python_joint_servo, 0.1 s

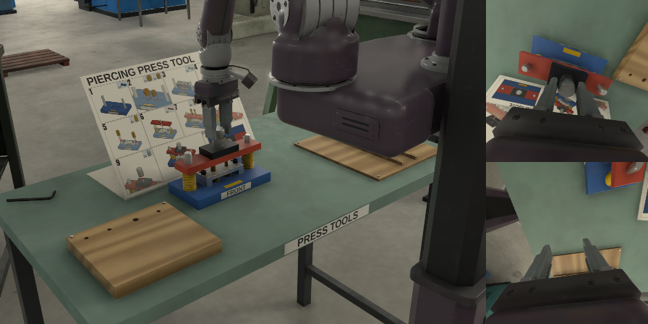R joints -8 50 7 133 -2 -10 102, 324 -153 129, 0 1 -100, 100 -4 0, 60. L joints -21 41 46 63 0 30 25, 465 37 120, 0 0 -100, -8 100 0, 38. Torso joints 888. Base. Camera -466 813 594, 67 -61 -42, -68 -73 -2
right.servo_j([-0.132, 0.873, 0.114, 2.319, -0.037, -0.171, 1.782])
right.gripper.move(0.060)
left.servo_j([-0.359, 0.709, 0.810, 1.092, -0.003, 0.531, 0.442])
left.gripper.move(0.038)
torso.move(0.888)
base.move(0.000, 0.000, 0.000)

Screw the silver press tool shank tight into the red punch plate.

left.servo_j([-0.360, 0.710, 0.809, 1.091, -0.003, 0.533, 0.444])
left.gripper.move(0.000)
